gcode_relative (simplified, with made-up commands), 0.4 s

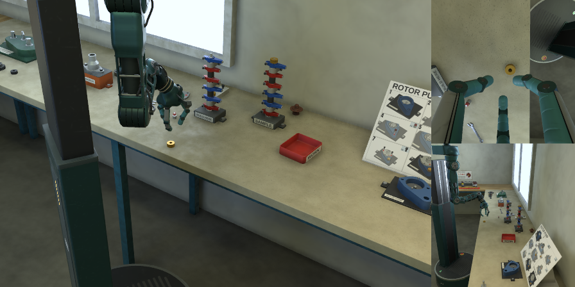R 285 235 93, 7 7 -100, -99 15 -6, 42, tips 0 -29 153, 25 15 152, -25 14 153. Base. Camera -299 -1302 1037, 38 76 -53, 90 -43 2

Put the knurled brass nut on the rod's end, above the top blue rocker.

G91 G1 X-7.1 Y-5.5 Z-34.0 A-3.2 B2.7 C0.6 S41.9
